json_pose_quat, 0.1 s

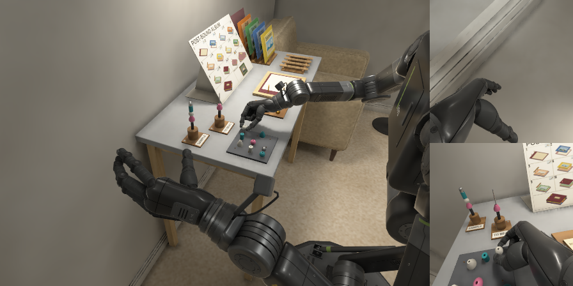R 493 -171 39, 27 66 -70, 93 -37 0, 6, tips 15 31 125, 15 60 126, 6 44 68, -10 41 61, -21 40 55. L 474 362 336, 76 -65 5, -60 -73 -32, 96, tips 15 12 123, 21 -106 124, 4 -106 125, -13 -107 122, -28 -104 102. Base. Camera 221 640 662, 34 -69 -64, -90 -43 -2
{"right": {"position": [0.493, -0.171, 0.039], "rotation": [0.218, -0.763, -0.516, -0.321], "gripper": 0.006, "thumb": [0.015, 0.031, 0.125], "index": [0.015, 0.060, 0.126], "middle": [0.006, 0.044, 0.068], "ring": [-0.010, 0.041, 0.061], "little": [-0.021, 0.040, 0.055]}, "left": {"position": [0.474, 0.362, 0.336], "rotation": [0.135, 0.600, -0.341, 0.711], "gripper": 0.096, "thumb": [0.015, 0.012, 0.123], "index": [0.021, -0.106, 0.124], "middle": [0.004, -0.106, 0.125], "ring": [-0.013, -0.107, 0.122], "little": [-0.028, -0.104, 0.102]}, "base": [0.000, 0.000, 0.000]}

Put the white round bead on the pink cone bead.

{"right": {"position": [0.503, -0.176, 0.069], "rotation": [0.218, -0.763, -0.517, -0.321], "gripper": 0.000, "thumb": [0.016, 0.037, 0.123], "index": [0.016, 0.055, 0.125], "ring": [-0.010, 0.041, 0.060], "little": [-0.020, 0.040, 0.055]}, "left": {"position": [0.473, 0.362, 0.336]}}
